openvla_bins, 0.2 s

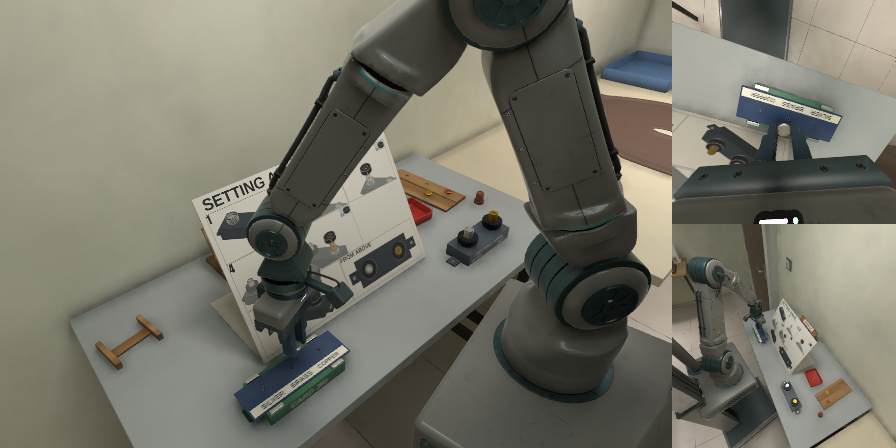R -64 183 703, 3 81 59, -45 53 -72, 18. Base. Camera 647, -2 -81 -59

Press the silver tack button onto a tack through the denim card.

107 143 117 128 128 128 0 128 128 128
